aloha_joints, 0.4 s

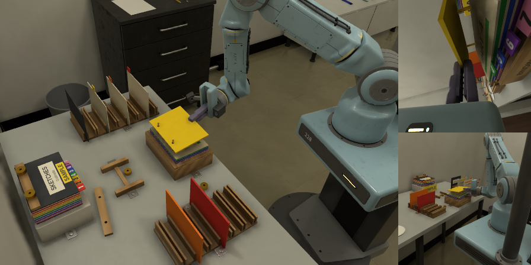R joints 36 58 -10 127 77 112 55, 501 -181 869, 90 42 -13, -13 -2 -99, 3. Torso joints 518. Base. Camera 806 508 1507, -32 -67 -67, -92 39 5
[0.631, 1.005, -0.169, 2.222, 1.337, 1.956, 0.956, 0.04, 0.518, 0.000, 0.000, 0.000]

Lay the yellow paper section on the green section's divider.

[0.642, 1.062, -0.153, 2.194, 1.338, 1.963, 0.921, 0.00, 0.518, 0.000, 0.000, 0.000]
